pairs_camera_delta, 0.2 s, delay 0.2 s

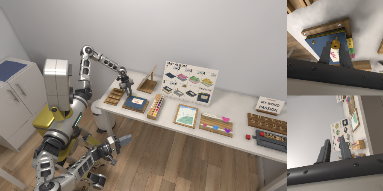R -78 240 964, 86 -31 39, 2 80 60, 23. L -118 -13 1444, 23 85 47, 77 -45 44, 21. Base. Camera 1079, -2 -71 -70

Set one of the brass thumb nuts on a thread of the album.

R: position x=+0 y=+0 z=+0 | L: position x=+0 y=+10 z=+10 rotation rx=+0.1 ry=+0.0 rz=-0.1 grip=-21 | base forward=+0 left=+0 turn_left=+0.0
